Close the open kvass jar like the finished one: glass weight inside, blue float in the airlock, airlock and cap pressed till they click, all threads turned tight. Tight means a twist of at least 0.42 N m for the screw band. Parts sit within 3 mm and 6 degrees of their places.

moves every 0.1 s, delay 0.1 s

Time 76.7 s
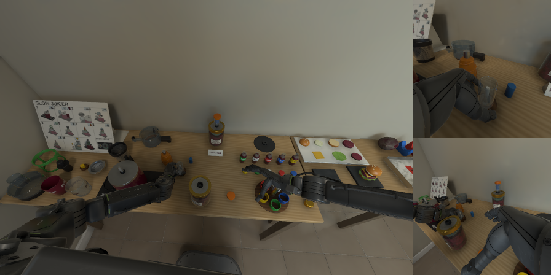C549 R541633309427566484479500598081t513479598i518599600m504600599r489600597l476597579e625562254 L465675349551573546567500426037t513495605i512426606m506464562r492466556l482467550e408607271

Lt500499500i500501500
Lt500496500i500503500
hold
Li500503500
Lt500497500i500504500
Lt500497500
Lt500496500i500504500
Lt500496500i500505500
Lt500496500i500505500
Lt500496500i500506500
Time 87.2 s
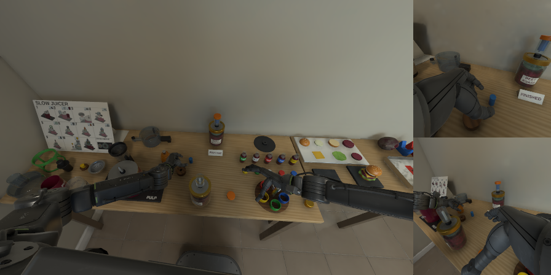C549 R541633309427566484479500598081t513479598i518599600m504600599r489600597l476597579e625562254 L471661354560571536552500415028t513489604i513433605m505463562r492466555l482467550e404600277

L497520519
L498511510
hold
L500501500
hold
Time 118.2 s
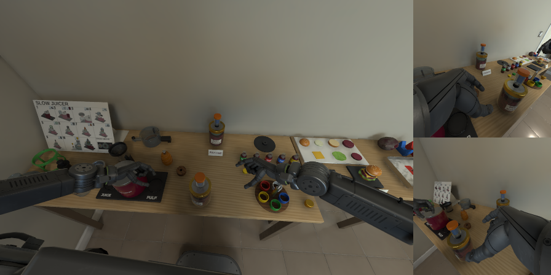C549 R532618310427567484479500598048t513498605i513581605m505537562r492534555l482533550e624579244 L447632314571567477470499405020t512483604i513438606m505463562r492466555l482467550e375559253

hold
hold
hold
hold
hold
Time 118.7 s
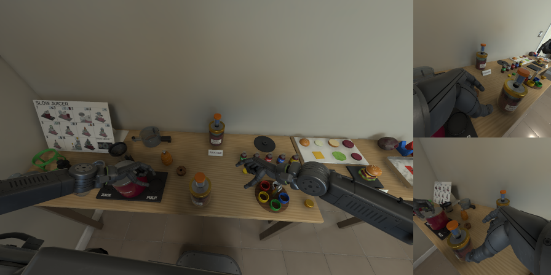C549 R532618310427567484479500598048t513498605i513581605m505537562r492534555l482533550e624579244 L447632314571567477470499405020t512483604i513438606m505463562r492466555l482467550e375559253

done
